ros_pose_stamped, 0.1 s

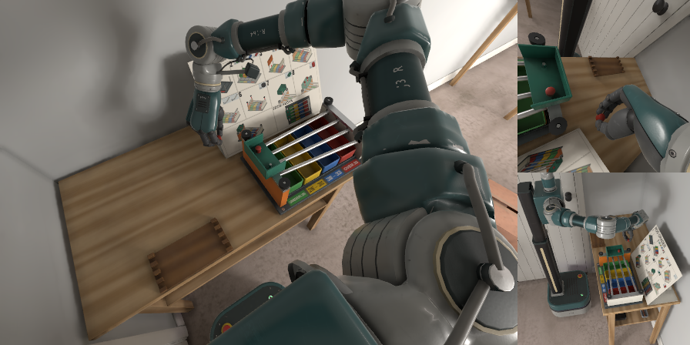R 515 -160 148, 11 -13 -98, -64 75 -17, 8, tips 15 35 124, 24 57 125, 7 58 125, -10 42 56, -22 42 51. Base. Head -32 59. Camera 112 -40 629, 44 -27 -86, -53 -85 0
pose: {position: {x: 0.5148, y: -0.1600, z: 0.1480}, orientation: {x: -0.346, y: 0.934, z: -0.082, w: 0.029}}
gripper: {position: 0.0079}
thumb: {thumb_x: 0.0153, thumb_y: 0.0346, thumb_z: 0.1239}
index: {index_x: 0.0237, index_y: 0.0574, index_z: 0.1250}
middle: {middle_x: 0.0067, middle_y: 0.0575, middle_z: 0.1252}
ring: {ring_x: -0.0098, ring_y: 0.0419, ring_z: 0.0560}
little: {little_x: -0.0219, little_y: 0.0417, little_z: 0.0506}
base: {forward: 0.0000, left: 0.0000, turn_left: 0.000}
head: {pan: -0.559, tilt: 1.022}

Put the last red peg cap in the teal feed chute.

pose: {position: {x: 0.5035, y: -0.1658, z: 0.1595}, orientation: {x: -0.422, y: 0.902, z: -0.078, w: 0.036}}
gripper: {position: 0.0000}
thumb: {thumb_x: 0.0159, thumb_y: 0.0449, thumb_z: 0.1208}
index: {index_x: 0.0228, index_y: 0.0532, index_z: 0.1240}
middle: {middle_x: 0.0063, middle_y: 0.0515, middle_z: 0.1223}
ring: {ring_x: -0.0099, ring_y: 0.0414, ring_z: 0.0566}
little: {little_x: -0.0215, little_y: 0.0417, little_z: 0.0505}
